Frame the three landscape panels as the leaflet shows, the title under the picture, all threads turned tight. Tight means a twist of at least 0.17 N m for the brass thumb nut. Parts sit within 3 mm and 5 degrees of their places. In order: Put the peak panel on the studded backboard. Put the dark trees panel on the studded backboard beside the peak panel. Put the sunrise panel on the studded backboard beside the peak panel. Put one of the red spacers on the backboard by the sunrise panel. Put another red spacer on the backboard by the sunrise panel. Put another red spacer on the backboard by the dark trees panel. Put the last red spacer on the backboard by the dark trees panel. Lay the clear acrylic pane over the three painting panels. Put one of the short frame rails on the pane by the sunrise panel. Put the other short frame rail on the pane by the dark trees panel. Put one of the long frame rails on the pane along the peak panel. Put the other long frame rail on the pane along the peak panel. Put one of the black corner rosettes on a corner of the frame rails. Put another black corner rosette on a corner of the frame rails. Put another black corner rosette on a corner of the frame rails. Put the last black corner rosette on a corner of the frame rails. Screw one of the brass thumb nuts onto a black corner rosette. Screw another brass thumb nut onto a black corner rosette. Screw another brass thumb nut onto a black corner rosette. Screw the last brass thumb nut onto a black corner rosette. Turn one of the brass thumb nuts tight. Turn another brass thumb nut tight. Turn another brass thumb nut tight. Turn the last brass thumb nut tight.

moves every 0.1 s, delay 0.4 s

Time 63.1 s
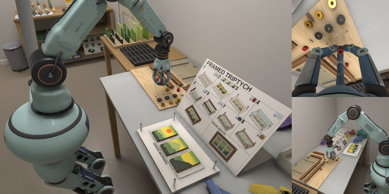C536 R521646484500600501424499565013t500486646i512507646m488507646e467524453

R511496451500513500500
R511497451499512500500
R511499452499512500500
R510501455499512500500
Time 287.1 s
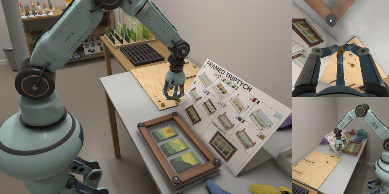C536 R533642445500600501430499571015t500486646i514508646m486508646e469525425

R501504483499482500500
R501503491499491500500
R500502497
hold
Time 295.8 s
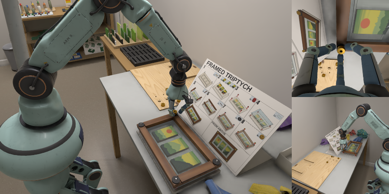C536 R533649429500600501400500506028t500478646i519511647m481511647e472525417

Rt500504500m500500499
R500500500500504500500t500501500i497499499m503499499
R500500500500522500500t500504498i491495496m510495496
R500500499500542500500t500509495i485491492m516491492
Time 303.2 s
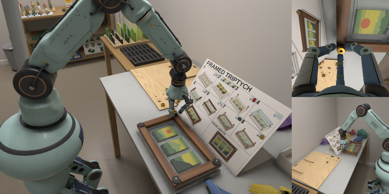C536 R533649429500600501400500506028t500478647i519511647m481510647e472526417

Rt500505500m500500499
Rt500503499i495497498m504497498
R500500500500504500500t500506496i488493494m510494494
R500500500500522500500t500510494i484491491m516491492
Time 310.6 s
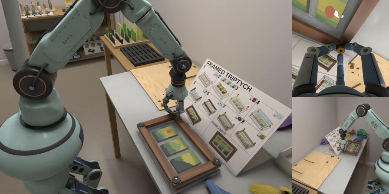C536 R533649428500600500453500588028t500478647i519511646m481511647e472525417

R500500500500469499500
R500500500500489500500
hold
hold
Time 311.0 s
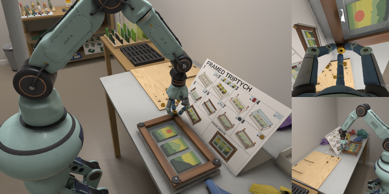C536 R533649429500600500403500525028t500478647i519511646m481511647e473526417

hold
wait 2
R500501500
hold
hold
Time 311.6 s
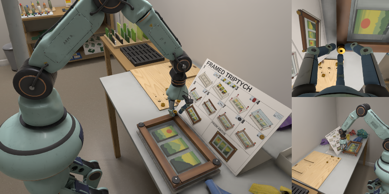C536 R533649429500600501400500506028t500478647i519511646m481511647e472526417

hold
R500500500500501500500t500505500i496498500m505497500
R500500500500502500500
Rt500505500i496498500m505497500
Rt500505500i496498500m505497500
Rt500505500i500500499m501500499
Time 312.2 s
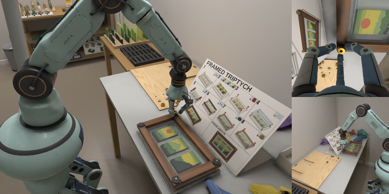C536 R533650429500600501400500506028t500478647i519511646m481511647e473526417

R500500500500504500500t500503500
R500500499500522500500t500504498i492496497m508495496
R500500499500542500500t500508495i486492494m515491493
R499500499500552500500t500512493i482490491m519489490
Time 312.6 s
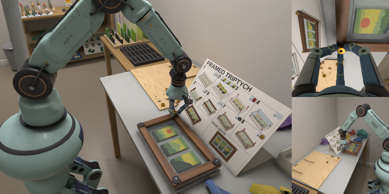C536 R533650429500600501400500508018t500485647i516509647m485508648e473526417

R499500499500554500500m518490490
R499500499500554500500m517491490
R499500499500554500500
R499500500500555500500
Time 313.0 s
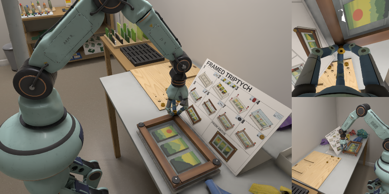C536 R533650428501600500413500549016t500486646i515508646m486508647e473526417

R499500500501556500500
R499500500501555500500
R499500500500554501500
R499500501500555501500
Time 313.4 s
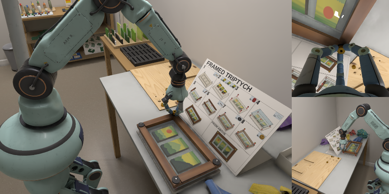C536 R533650428501600500477500597015t500486646i515508646m486507647e472525417

R499500501500555500500
R499499501500556500500i482493491
R499500502500554500500
R500500502500555500500
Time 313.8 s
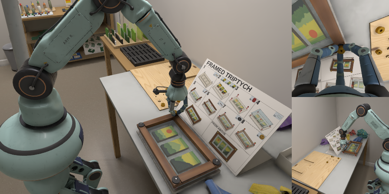C536 R532650428500600500556500583015t500486646i515508646m487507646e472525417

R500499502500555500500
R500500502500554500500
R501500501500555500500t500512494i484491491m518493491
R501499501500554500500
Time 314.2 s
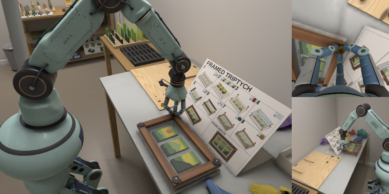C536 R532650428500600500599500513015t500486646i514509646m486506647e472525417

R501500501500555499500
R501500501500555499500
R502499501501555500500
R502500501501556500500i484490491m519493490
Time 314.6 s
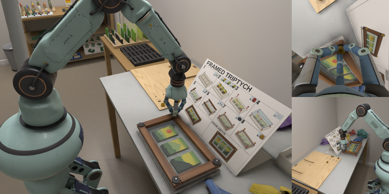C536 R532650429500600500577500436015t500486646i514509646m486506647e472525418

R502500500500555500500
R502500500500554500500
R502500500500556500500
R501500499500555500500
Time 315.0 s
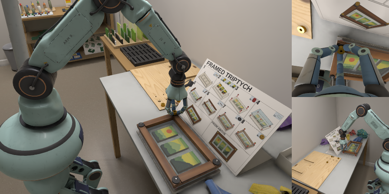C536 R532650429500600501504501400015t500486646i514509646m486507647e472526418

R501500499500551500500
R501500499500532500500i482492490
hold
hold
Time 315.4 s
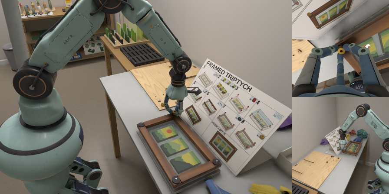C536 R533650429500600501429501430015t500486646i515508646m487508647e473526418

hold
Rt500506497i491496496m509495496
Rt500499500i500499500m501500500
Rt500498500i502501500m498501500
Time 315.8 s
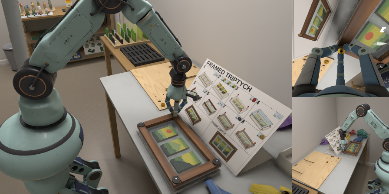C536 R533650429500600501408500462015t500486646i515508646m487509647e473526417

Rt500496500i503502500m497502500
Rt500494500i504503500m495503499
Ri503502500
Ri501501500m497501500
Rm499500500
R500496500
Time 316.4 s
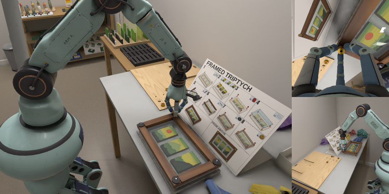C536 R533650429500600501408500462022t500483646i518509647m484510647e473526417

R500490500
R500488500
R499489500
R500492500
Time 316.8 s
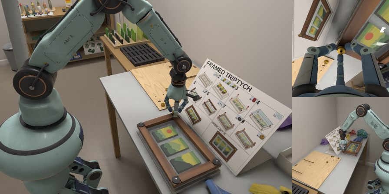C536 R533650429500600501408500462029t500479646i520511647m480511647e473526417

hold
hold
hold
R498494506500490500500t500496500i502502500m498501500
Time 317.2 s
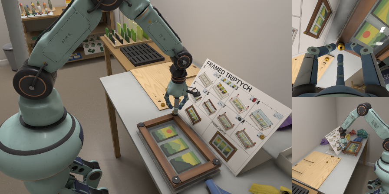C536 R533645429500600501408501462029t500478646i520511647m480511647e471524417

R495488512500479500500
R493489516500468500500
R493493519500461500500
R493496520500458500500
